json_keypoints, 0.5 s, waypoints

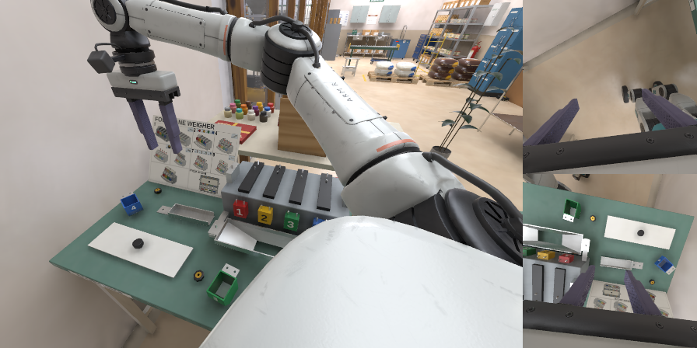R 569 -292 1128, 0 0 -100, 94 33 0, 60. L 321 335 1090, 0 0 -100, 0 -100 0, 128. Base. Head -55 37. Camera 120 -71 1372, 46 -65 -60, -82 -58 0
{"right": {"points": [569.7, -292.1, 1248.0, 531.6, -305.1, 1128.2, 606.8, -278.7, 1127.9]}, "left": {"points": [320.8, 335.6, 1210.2, 321.0, 261.3, 1090.4, 320.5, 409.3, 1090.0]}, "base": [0.0, 0.0, 0.000], "head": [-0.957, 0.647]}

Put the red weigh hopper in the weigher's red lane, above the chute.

{"right": {"points": [526.3, -342.9, 1243.0, 485.8, -336.3, 1122.7, 568.7, -348.1, 1123.3]}, "left": {"points": [320.6, 335.7, 1210.2, 320.8, 261.4, 1090.4, 320.3, 409.4, 1090.1]}, "head": [-0.956, 0.648]}
